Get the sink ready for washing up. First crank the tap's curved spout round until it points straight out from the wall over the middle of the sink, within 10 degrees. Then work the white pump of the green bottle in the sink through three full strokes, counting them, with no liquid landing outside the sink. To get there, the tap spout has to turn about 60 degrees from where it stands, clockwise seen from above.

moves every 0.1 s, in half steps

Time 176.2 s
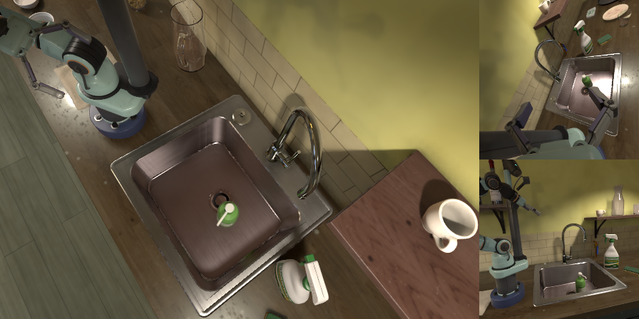C568 R443603327584551484464532412092e358609377

hold
R510502503497498502500
R523506507492494506500
R544512511486488511500
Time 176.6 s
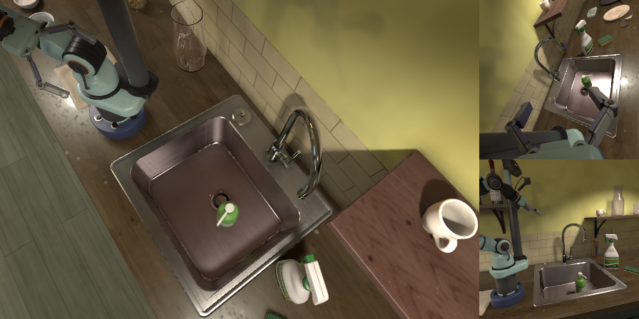C568 R446604328583553484465528411092e358608376

R565518515480484516496
R580522513475480520500
R590522510473476521500
R593522505473474521500
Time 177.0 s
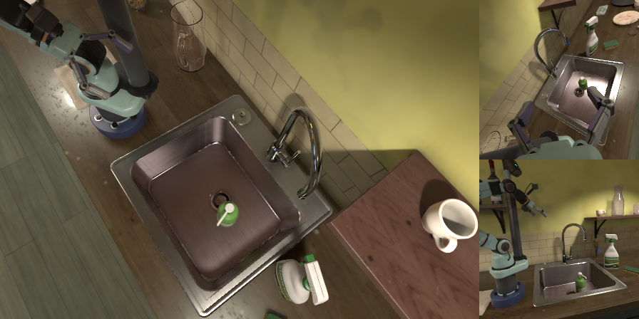C568 R461608330578561486475510404088e364598372

R594522499474474518500
R593520495474472518500
R594520489474472518496e586432460
R596518485472472517500e595436462
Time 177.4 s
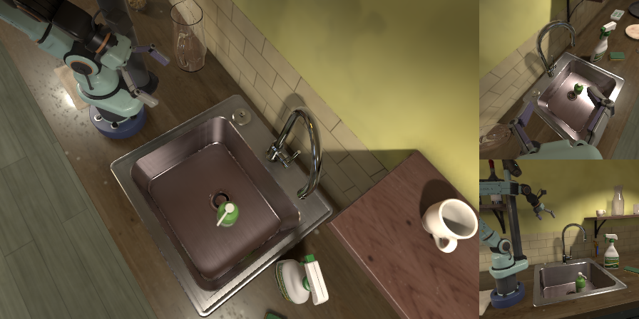C568 R478612329572568489493491401087e379584365

R595518481474472516494
R594518477474470516500
R594518474477468516500
R593516469476468514500
